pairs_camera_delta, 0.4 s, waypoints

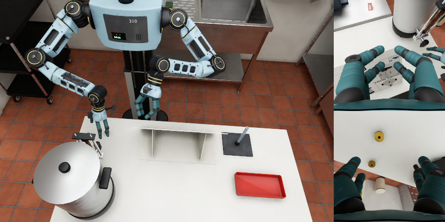R -351 86 1139, -17 73 66, 55 63 -55, 106, tips 19 -61 131, 19 61 131, -19 59 132, -19 -60 132. L -95 13 941, -30 93 20, -92 -34 20, 17, tips 19 17 131, 19 -17 131, -19 -17 131, -19 17 131. Base. Camera 1984, 3 -57 -82

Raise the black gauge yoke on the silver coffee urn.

R: position x=-2 y=-30 z=-102 rotation rx=-18.2 ry=+46.3 rz=+32.9 grip=+1 thumb thumb_x=+0 thumb_y=-1 thumb_z=+0 index index_x=+0 index_y=+1 index_z=+0 middle middle_x=+0 middle_y=+2 middle_z=-1 ring ring_x=+0 ring_y=-2 ring_z=-1 | L: position x=+0 y=+0 z=+0 grip=-1 thumb thumb_x=+0 thumb_y=+0 thumb_z=+0 index index_x=+0 index_y=+0 index_z=+0 middle middle_x=+0 middle_y=+0 middle_z=+0 ring ring_x=+0 ring_y=+0 ring_z=+0 | base forward=+0 left=-1 turn_left=+0.0
